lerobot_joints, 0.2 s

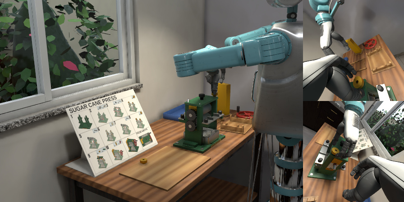R joints 105 59 -112 113 97 -40 -11, 448 -193 268, 0 0 -100, 51 86 0, 42, tips 15 18 125, 21 75 125, 4 75 125. L joints 81 18 -88 107 61 -59 30, 396 -71 250, -1 0 -100, -45 89 0, 43, tips 15 -18 124, 21 -76 125, 4 -76 125. Torso joints 403. Base. Camera -343 1433 647, 58 -77 -26, -80 -60 -2
{"right_j1.pos": 104.7, "right_j2.pos": 59.4, "right_j3.pos": -111.6, "right_j4.pos": 112.6, "right_j5.pos": 97.2, "right_j6.pos": -40.3, "right_j7.pos": -11.0, "right_grip.pos": 44, "right_thumb_x.pos": 15.0, "right_thumb_y.pos": 18.4, "right_thumb_z.pos": 124.6, "right_index_x.pos": 20.9, "right_index_y.pos": 75.2, "right_index_z.pos": 125.4, "right_middle_x.pos": 4.1, "right_middle_y.pos": 75.2, "right_middle_z.pos": 125.1, "left_j1.pos": 81.0, "left_j2.pos": 18.1, "left_j3.pos": -87.5, "left_j4.pos": 107.4, "left_j5.pos": 61.1, "left_j6.pos": -59.2, "left_j7.pos": 30.1, "left_grip.pos": 45, "left_thumb_x.pos": 15.2, "left_thumb_y.pos": -17.7, "left_thumb_z.pos": 124.4, "left_index_x.pos": 20.6, "left_index_y.pos": -75.6, "left_index_z.pos": 125.0, "left_middle_x.pos": 4.0, "left_middle_y.pos": -76.0, "left_middle_z.pos": 125.2, "t1.pos": 403.5, "forward.pos": 0.0, "left.pos": 0.0, "turn_left.pos": 0.0}

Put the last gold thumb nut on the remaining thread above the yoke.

{"right_j1.pos": 104.7, "right_j2.pos": 59.3, "right_j3.pos": -111.6, "right_j4.pos": 112.6, "right_j5.pos": 97.1, "right_j6.pos": -40.3, "right_j7.pos": -10.8, "right_grip.pos": 43, "right_thumb_x.pos": 14.6, "right_thumb_y.pos": 17.8, "right_thumb_z.pos": 124.8, "right_index_x.pos": 20.9, "right_index_y.pos": 74.8, "right_index_z.pos": 125.3, "right_middle_x.pos": 4.1, "right_middle_y.pos": 75.8, "right_middle_z.pos": 125.8, "left_j1.pos": 83.4, "left_j2.pos": 21.2, "left_j3.pos": -85.0, "left_j4.pos": 111.6, "left_j5.pos": 62.2, "left_j6.pos": -62.9, "left_j7.pos": 34.3, "left_grip.pos": 45, "left_thumb_x.pos": 15.6, "left_thumb_y.pos": -16.9, "left_thumb_z.pos": 124.4, "left_index_x.pos": 20.6, "left_index_y.pos": -75.7, "left_index_z.pos": 125.0, "left_middle_x.pos": 4.0, "left_middle_y.pos": -76.3, "left_middle_z.pos": 125.2, "t1.pos": 403.5, "forward.pos": 0.0, "left.pos": 0.0, "turn_left.pos": 0.0}
